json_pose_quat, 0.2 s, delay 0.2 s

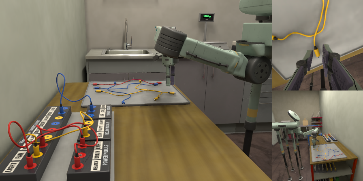R 483 -296 69, -3 3 -100, -47 -88 -2, 22. Base. Camera 768 894 357, -9 -96 -27, -100 9 0
{"arm": {"position": [0.483, -0.296, 0.069], "rotation": [0.013, -0.970, 0.241, 0.020], "gripper": 0.022}, "base": [0.000, 0.000, 0.000]}

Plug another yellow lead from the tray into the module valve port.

{"arm": {"position": [0.482, -0.297, 0.053], "rotation": [0.007, -0.971, 0.240, 0.022]}}
